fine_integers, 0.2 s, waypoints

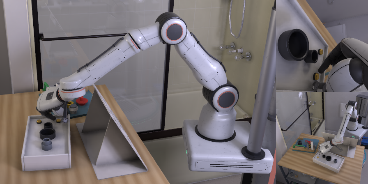R 727 -31 71, -14 -58 -80, 97 -22 -1, 15, tips 22 39 176, 23 88 178, 9 63 90, -14 60 80, -31 59 73. Base. Camera 402 1439 886, -1 -91 -42, -100 -1 4
72657,-3120,7077,20804,16644,-7028,1481,2210,3937,17617,2258,8817,17796,914,6280,9037,-1393,6016,8030,-3100,5866,7314,0,0,0

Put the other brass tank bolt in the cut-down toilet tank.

72746,-3152,8168,20803,16651,-7031,2940,2145,3324,17613,2058,10617,17696,914,5980,9737,-1393,5616,8630,-3000,5566,8114,42,-68,7
